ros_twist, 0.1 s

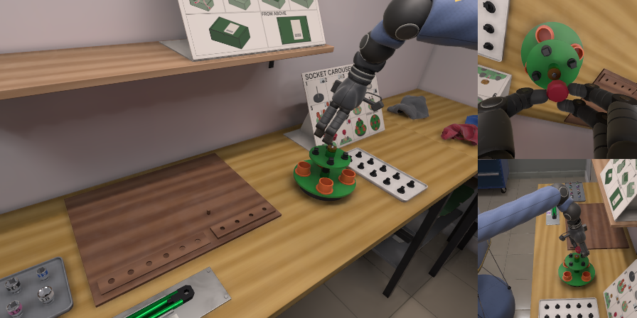R 776 -270 174, 17 17 -97, -43 90 8, 21, tips 0 -26 159, 15 25 160, -15 10 160. Base. Camera 262 327 574, 71 -43 -55, -48 -87 6

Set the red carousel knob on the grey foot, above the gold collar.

twist: {linear: {x: -0.028, y: -0.032, z: -0.014}, angular: {x: -0.03, y: 0.12, z: 0.00}}
gripper: {position: 0.006}
thumb: {thumb_x: 0.000, thumb_y: 0.000, thumb_z: 0.000}
index: {index_x: 0.000, index_y: 0.000, index_z: 0.000}
middle: {middle_x: 0.000, middle_y: 0.000, middle_z: 0.000}
cmd_vel: {linear: {x: 0.000, y: 0.000}, angular: {z: 0.00}}
